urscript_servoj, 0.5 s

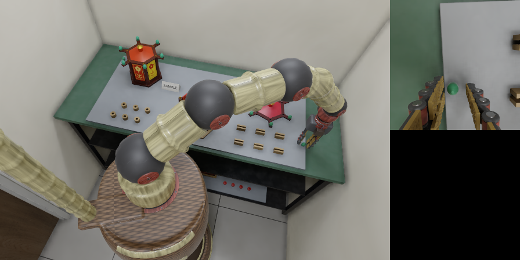R joints 77 56 27 53 0 45 128, 201 -716 46, 0 1 -100, 41 91 1, 33. Torso joints 344. Base. Camera -259 -82 1039, 52 -11 -84, -19 -98 2
servoj([1.3378, 0.9687, 0.4668, 0.9209, 0.0031, 0.7876, 2.2256])
rq_move(192)
set_torso([0.344])
set_base([0.000, 0.000, 0.0000])

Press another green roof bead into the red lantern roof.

servoj([1.3370, 0.9801, 0.4701, 0.9166, 0.0022, 0.7743, 2.2276])
rq_move(200)
set_base([0.000, 0.000, 0.0003])
